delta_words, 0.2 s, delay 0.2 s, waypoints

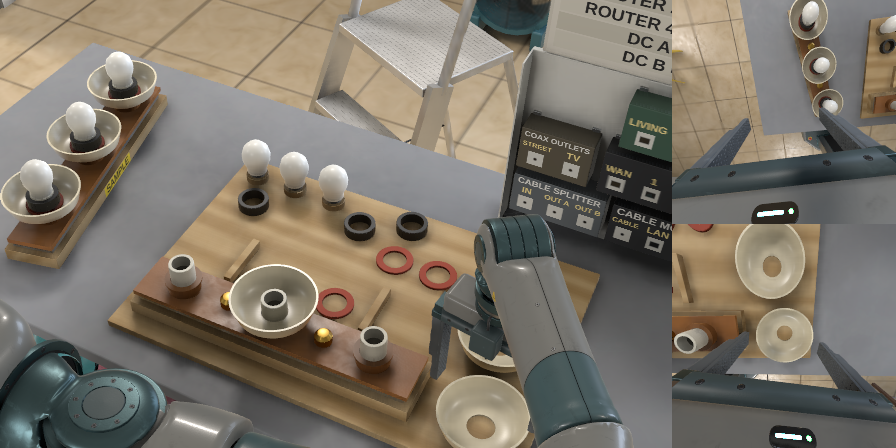R 183 967 689, -1 100 0, 81 1 -58, 128. L -589 712 1192, 0 100 0, 90 0 -43, 128. Base. Camera 1917, 0 70 72, 100 1 0

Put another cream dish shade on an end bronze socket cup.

R right 1 down 6 near 2 cw 1 L left 1 B500500500
